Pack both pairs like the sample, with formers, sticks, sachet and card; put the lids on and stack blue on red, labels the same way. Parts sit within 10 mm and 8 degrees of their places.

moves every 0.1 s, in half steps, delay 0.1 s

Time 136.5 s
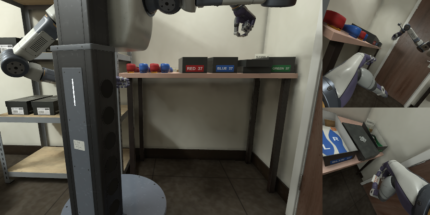C513 R599465491501600500587499550011t518528606i518565608m506545565r490542557l478541552e590444401 L442524492575523438434534433096t515512623i521394624m504394625r487393622l472396602e341497448

B500500529
B500500540
B500500550
B500500559
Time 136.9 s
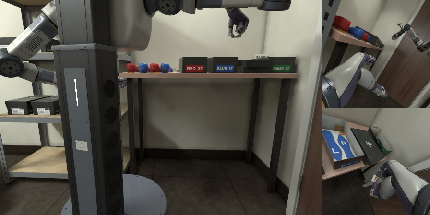C513 R594465503500600500583500556011t518528606i518565608m506545565r490542557l478541552e591444412 L437524492579523444439534428096t515512623i521394624m504394625r487393622l472396602e340497440

B500500566
B500500573
B500500577
B500500581
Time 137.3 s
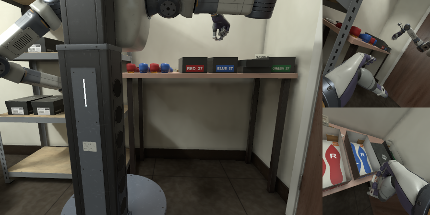C513 R577465528500600500571500570011t518528606i518565608m506545565r490542557l478541552e591444438 L425524489588523459453534418096t515512623i521394624m504394625r487393622l472396602e339497420

B500500583
B500500584
B500500584
B500500582
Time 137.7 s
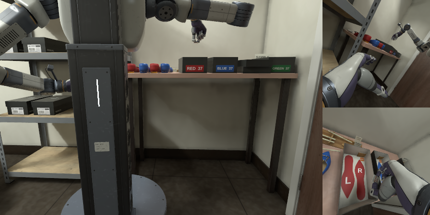C513 R550465555500600500553500585011t518528606i518565608m506545565r490542557l478541552e585444471 L411524481595523481474534410096t515512623i521394624m504394625r487393622l472396602e344497395

B500500579
B500500573
B500500565
B500500557
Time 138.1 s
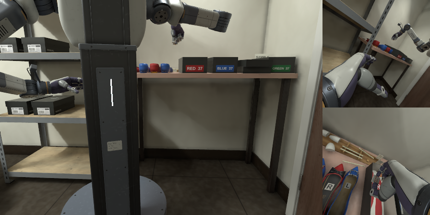C513 R518465575501600500532500595011t518528606i518565608m506545565r490542557l478541552e571444501 L400524472597523503495534406096t515512623i521394624m504394625r487393622l472396602e353497372

B500500549
B500500539
B500500527
B500500516
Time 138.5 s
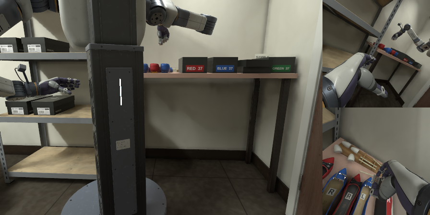C513 R496465583501600500518500598011t518528606i518565608m506545565r490542557l478541552e559444518 L394524464596523517508534406096t515512623i521394624m504394625r487393622l472396602e362497359

hold
hold
hold
hold
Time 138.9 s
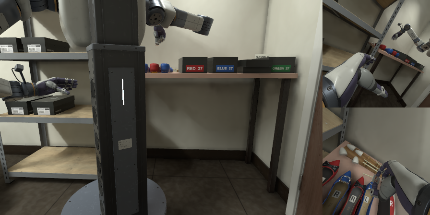C513 R492465585500600500515499599011t518528606i518565608m506545565r490542557l478541552e556444521 L393524463595523520511534407096t515512623i521394624m504394625r487393622l472396602e364497356

hold
R526510509500488500500
R553522518500474500500
R580530532500462500500
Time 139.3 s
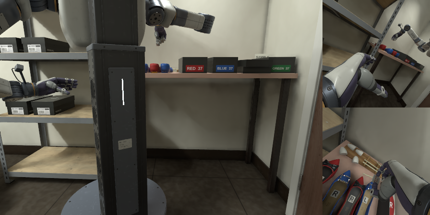C513 R495466586501600500510500599011t518528606i518565608m506545565r490542557l478541552e558442519 L393524463595523520511534407096t515512623i521394624m504394625r487393622l472396602e364497356

R591534545499458502500
R596534565500456500500
R591534579502460501500
R582530592502464501500
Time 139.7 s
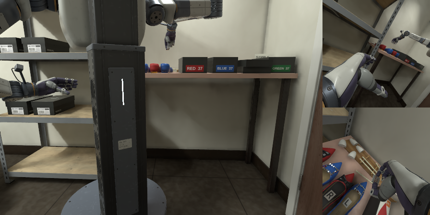C513 R512473595501600499482501598011t518528606i518565608m506545565r490542557l478541552e565428505 L393524462595523520511534407096t515512623i521394624m504394625r487393622l472396602e364497356

R574530596502468501500
R562542593500472500500
R554562583501476498500
R537584558501482498500
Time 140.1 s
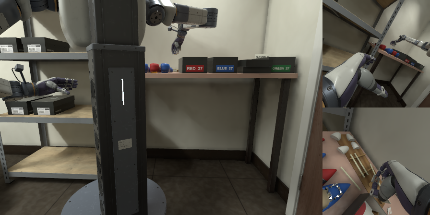C513 R526480614499600499461501592011t518528606i518565608m506545565r490542557l478541552e562437513 L393524463595523520511534407096t515512623i521394624m504394625r487393622l472396602e364497356

R525596537501488498500t499503498
R513584519
R507562510501498498500
R504530505
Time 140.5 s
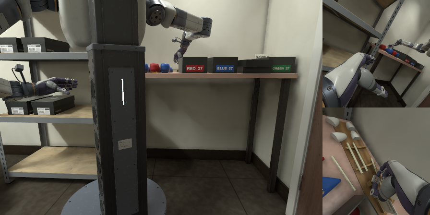C513 R531497621500600499455500589011t517529606i518565608m506545565r490542557l478541552e556447520 L393524463595523520511534407096t515512623i521394624m504394625r487393622l472396602e364497356

hold
hold
hold
hold
R500518497
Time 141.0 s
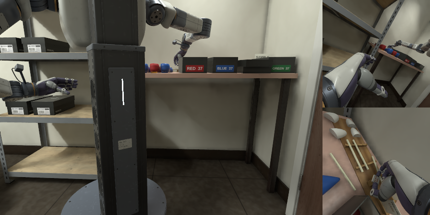C513 R531500622500600500454500589011t517529606i518565608m506545565r490542557l478541552e556449521 L393524463595523520511534407096t515512623i521394624m504394625r487393622l472396602e364497356

R499536494
R501540496
R501530498
R500516500
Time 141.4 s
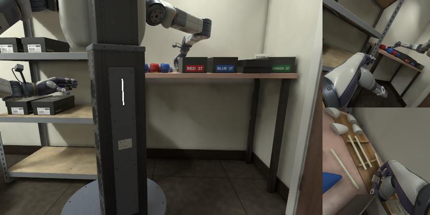C513 R531506621500600500454500589011t517529606i518565608m506545565r490542557l478541552e556449520 L393524463595523520511534407096t515512623i521394624m504394625r487393622l472396602e364497356

hold
hold
R500500500t500502499i500497499
Rt500501500i500499500
Rt500499500i500501500
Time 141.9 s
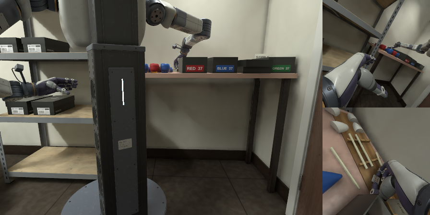C513 R531507621500600500454500589011t517529606i518565608m506545565r490542557l478541552e556450521 L393524463595523520511534407096t515512623i521394624m504394625r487393622l472396602e364497356

Rt500496500i500503500
Rt500494501i500505499
Rt499494500i499506499m500499504r500499504l500499503
Rt499497500i499504500m500500506l500499504
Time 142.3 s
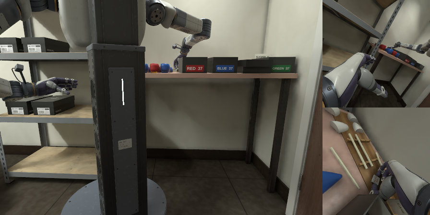C513 R531507621500600500454500589018t517524607i518569607m506545565r490542557l478541552e556450521 L393524463595523520511534407096t515512623i521394624m504394625r487393622l472396602e364497356

Rm500500506l500499503
R500496500m500500505r500500502l500500502
R500472500m500499504r500500502l500500502
R500444500r500500502
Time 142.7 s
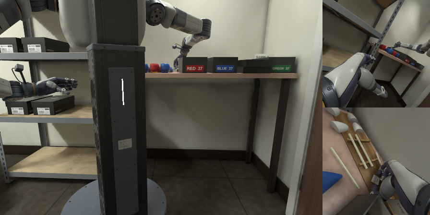C513 R531507621500600500454500589021t516522607i517572608m506544572r490541562l478540556e556450521 L393524463595523520511534407096t515512623i521394624m504394625r487393622l472396602e364497356

R500422500r500500502l501500502
R498416499r500500502
R500414500r500500502
R500416500l500500501
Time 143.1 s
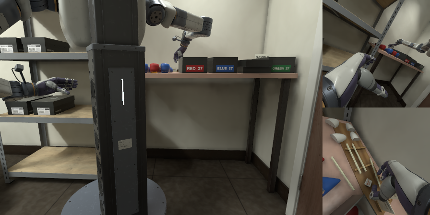C513 R531491621500600500454500589021t516522607i517572608m506543574r490541564l479540558e557447520 L393524463595523520511534407096t515512623i521394624m504394625r487393622l472396602e364497356

R500426500r500499501
R500442500l500499501
R500468500
hold
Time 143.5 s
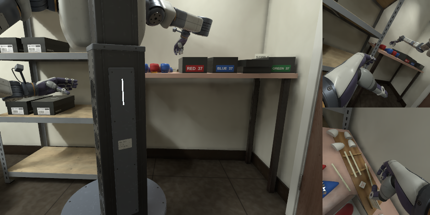C513 R531478621500600500454500589021t516522607i517572608m506543574r490540566l478539559e556446522 L393524463595523520511534407096t515512623i521394624m504394625r487393622l472396602e364497356

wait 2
Rt501500501i500501502
Rt501495508i498507510
Rt503483516i498520516
Rt499472515i499527513
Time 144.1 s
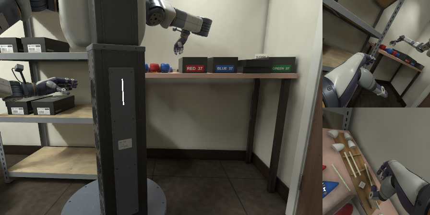C513 R531477621500600500454500589026t517519612i515577615m506543574r490540566l478539560e555446522 L393524463595523520511534407096t515512623i521394624m504394625r487393622l472396602e364497356

Rt500473508i501521506
Rt498482501i501511501
Rt498492499i500505499
hold
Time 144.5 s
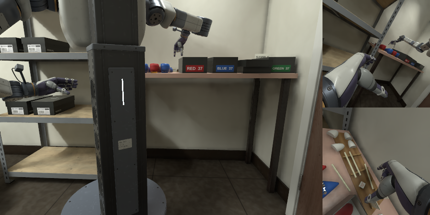C513 R531477621500600500454500589069t517490623i515604624m506543574r490540566l478539560e555446522 L393524463595523520511534407096t515512623i521394624m504394625r487393622l472396602e364497356

hold
R472508502500502500500t500513501i500492501
R440516502500506500500t500517502i500488501
R407526503498508499500t500515501i500490500e486512517
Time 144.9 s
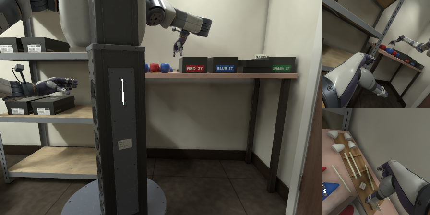C513 R528478621500600500455500589060t515495624i515597626m506543574r490540566l478539560e555446522 L393524463595523520511534407096t515512623i521394624m504394625r487393622l472396602e364497356

R390530503498510499500t499510500
R377532504497512500500t500504500i500494499
R380534503497512500500t500503500i500496500
R380534503498512499500t500500499i500499500
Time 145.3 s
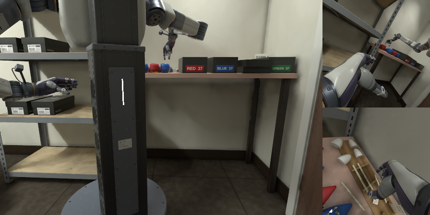C513 R506484622500600498462502593043t515507625i515587625m506543574r490540566l478539560e551450527 L393524463595523520511534407096t515512623i521394624m504394625r487393622l472396602e364497356

R380534503498512499500t500508499i500494500m500500499l501500499
R381532502498512499500t500499500i500499500m500500501l501500500
R390528503498510499500t500509500i500490500m500500499r500500499l501500499
R413524502498508499500t500497501i500501500m500500501r500500501l500500501
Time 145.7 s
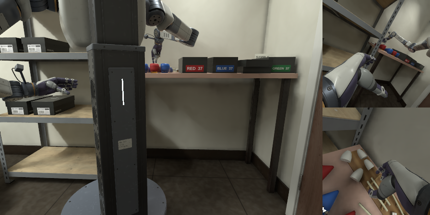C513 R482491622501600497470504595038t515510624i515584626m506543574r490540566l479539559e540458535 L393524463595523520511534407096t515512623i521394624m504394625r487393622l472396602e364497356

R440516502497506500500t500498500
R470508501r500500501
R490502500500502500500
R500500500i500501500
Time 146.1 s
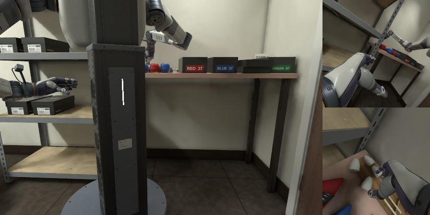C513 R471493622501600495473505596040t515509624i515584626m506543574r490540566l479539560e531461540 L393524463595523520511534407096t515512623i521394624m504394625r487393622l472396602e364497356

hold
hold
R500520500500498500500
R501536498498498499500
R501546498
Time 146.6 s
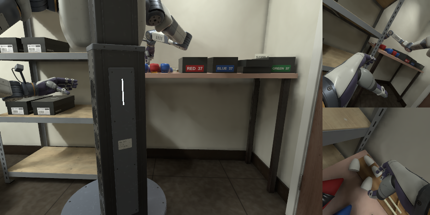C513 R471494622501600496473504596040t515509624i515585626m506543574r490540566l479539560e531462540 L393524463595523520511534407096t515512623i521394624m504394625r487393622l472396602e364497356

R500542500e503506495
R502536501
R502526501
R500516500
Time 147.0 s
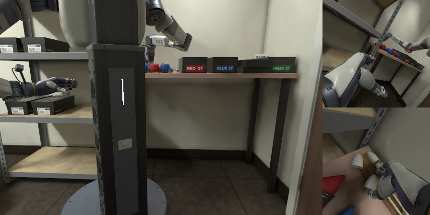C513 R471503622502600495473505596040t515509624i515585626m506543574r490540566l479539560e531463539 L393524463595523520511534407096t515512623i521394624m504394625r487393622l472396602e364497356

hold
hold
Rt500505500i500496500
hold
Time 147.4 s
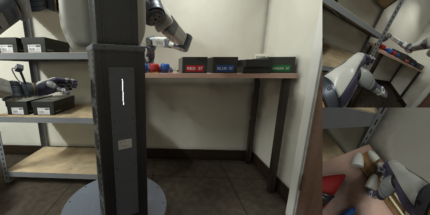C513 R471505622502600495473505596040t515509624i515585626m506543574r490540566l479539560e531464539 L393524463595523520511534407096t515512623i521394624m504394625r487393622l472396602e364497356

Rt500505500i500495500
Rt500504500i500495500
Rt500503500i500495500
Rt500499500i500499500
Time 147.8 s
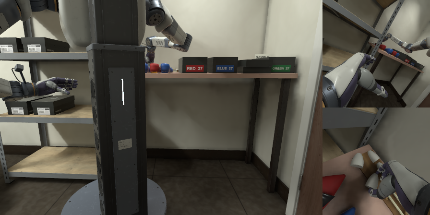C513 R471505622502600495473505596033t515514624i515581626m506543574r490540566l479539560e531464539 L393524463595523520511534407096t515512623i521394624m504394625r487393622l472396602e364497356

Rt501503500i501495500m500500499r500500499l500500499
Rt500508499i501491499m500500497r500500497l501500497
R501498498t500511499i501488499
R500474493m500500497r500500497l501501497
R500446483499502502500t501512499i501488499m500500497r500500497l501501497
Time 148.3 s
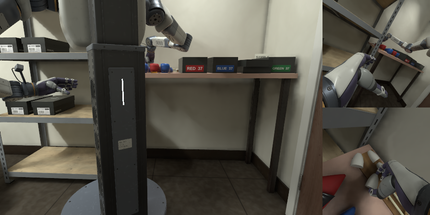C513 R471504622502600495473505596031t515515624i515579625m506543572r490540564l479539557e531464539 L393524463595523520511534407096t515512623i521394624m504394625r487393622l472396602e364497356

R499428450499508502500t501513499m500500497r500500497
R500426414499516502500m500500497r500500497l500500498
R500432390500520500500m500500497r500500497l500500498
R501442381497520500500
